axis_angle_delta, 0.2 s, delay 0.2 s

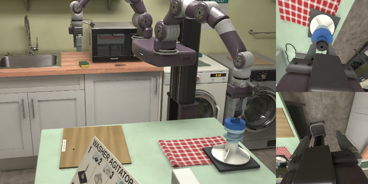R 458 -167 357, 0 -1 -100, 0 -100 1, 94. L -70 653 227, 0 0 -100, -100 2 0, 36. Base. Camera 734 1714 761, -31 -89 -34, -95 32 2

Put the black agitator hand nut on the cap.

right rotation: 0.43 0.90 -0.09 0.1
left position: -0.1 0.1 -0.7; rotation: 0.92 0.37 0.17 0.1; gripper: 2.6
base: 0.0 0.0 0.0
